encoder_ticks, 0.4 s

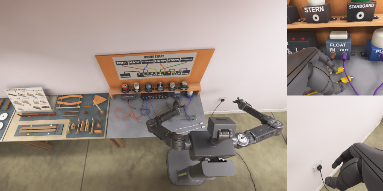R joints 87 78 -117 97 34 -39 138, 539 -474 96, 49 32 -81, 37 -92 -14, 12, tips 13 22 105, 13 57 106, 5 36 62, -9 33 56, -18 33 50. L joints 47 42 -75 107 12 -58 116, 547 92 69, 25 -52 -82, -90 -44 1, 15, tips 12 -20 105, 13 -59 106, 5 -36 62, -8 -34 55, -18 -33 50. Torso joints 755. Base. Camera -172 394 1538, 50 5 -87, -2 -100 -6
3032,2931,716,3148,2434,1603,3616,12,13,22,105,13,57,106,5,36,62,-9,33,56,-18,33,50,2579,2527,1196,3268,2181,1390,3368,15,12,-20,105,13,-59,106,5,-36,62,-8,-34,55,-18,-33,50,755,0,0,2048

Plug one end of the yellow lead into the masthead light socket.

3033,2932,716,3148,2435,1603,3614,12,13,22,105,13,56,106,5,36,62,-9,33,56,-18,32,50,2579,2520,1186,3258,2171,1401,3374,15,13,-20,105,13,-59,106,5,-37,62,-8,-34,55,-18,-33,50,754,0,0,2048
